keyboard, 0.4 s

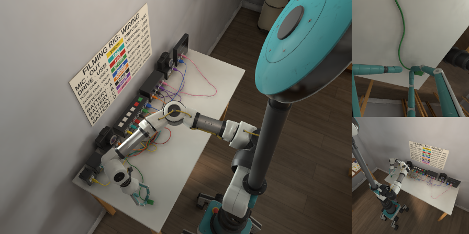R -149 1330 348, 34 93 -16, 84 -37 -39, 17, tips 0 -29 167, 5 4 198, -6 8 200. Base. Camera 1367, 0 85 53, 100 0 0

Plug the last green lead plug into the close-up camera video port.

> d43 r21 w87 q24 z13
